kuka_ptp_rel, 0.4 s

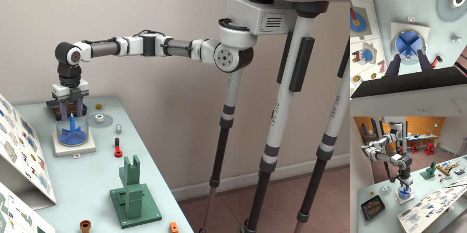R joints 61 81 -84 95 81 -96 102, 765 -135 123, 1 0 -100, -94 -35 -1, 46. Torso joints 646. Base. Camera 870 985 743, -36 -80 -48, -93 36 8

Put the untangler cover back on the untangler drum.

PTP_REL {A1 7.49, A2 1.90, A3 2.14, A4 4.52, A5 3.22, A6 -2.43, A7 -2.96}
